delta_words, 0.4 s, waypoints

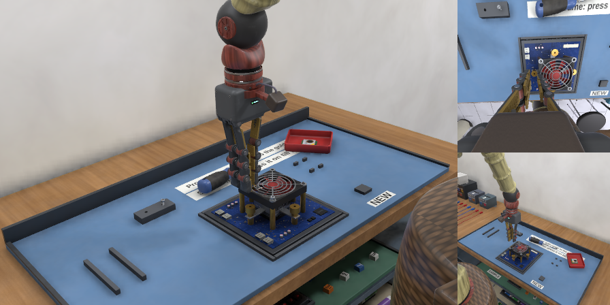R 12 475 881, 0 100 0, 75 0 66, 16. Camera 596, -2 43 90, 100 4 0

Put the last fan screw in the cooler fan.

R left 150 down 2 away 65 tipaway 0
